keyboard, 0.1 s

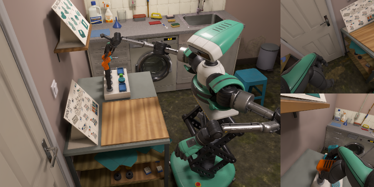R -312 787 1631, -45 89 -7, -14 0 99, 38, tips 16 20 124, 20 73 125, 4 73 125, -12 67 122, -28 68 109. L 158 888 729, -4 98 20, 98 0 20, 29, tips 15 -16 125, 15 -77 126, 7 -44 74, -10 -41 66, -21 -39 59. Base. Camera 1118, -3 58 81, 100 6 0

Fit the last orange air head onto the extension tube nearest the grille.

R> f3 x15
